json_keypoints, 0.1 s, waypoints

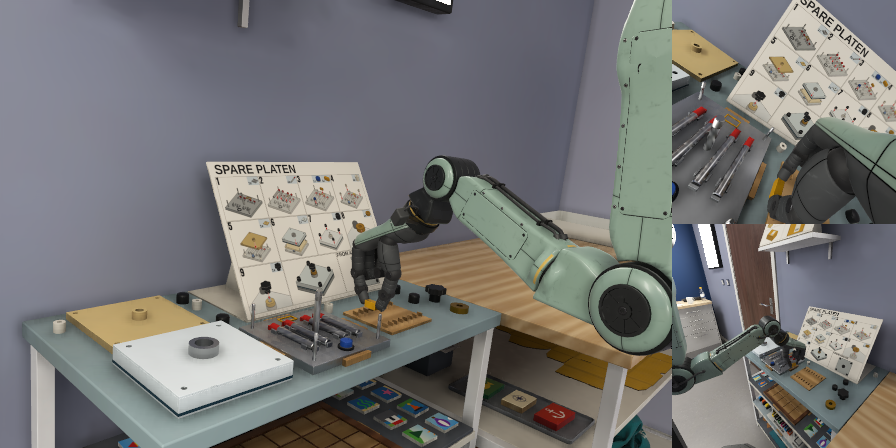R 481 -17 61, 0 0 -100, 100 0 0, 11, tips 19 34 148, 21 73 150, 8 54 75, -14 51 67. Base. Camera -191 691 377, 73 -66 -19, -65 -75 9
{"arm": {"points": [480.8, -16.9, 181.3, 465.7, -16.7, 61.2, 496.6, -16.8, 61.3], "thumb": [19.0, 33.6, 148.2], "index": [21.1, 72.9, 149.7], "middle": [8.3, 54.2, 75.4], "ring": [-13.5, 51.4, 67.2]}, "base": [0.0, 0.0, 0.000]}

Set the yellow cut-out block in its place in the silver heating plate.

{"arm": {"points": [481.8, -14.6, 193.8, 472.1, -14.4, 73.8, 492.1, -14.5, 73.8], "thumb": [20.9, 49.8, 143.8], "index": [23.3, 58.3, 145.0], "middle": [8.3, 54.2, 75.3], "ring": [-13.5, 50.6, 67.7]}}
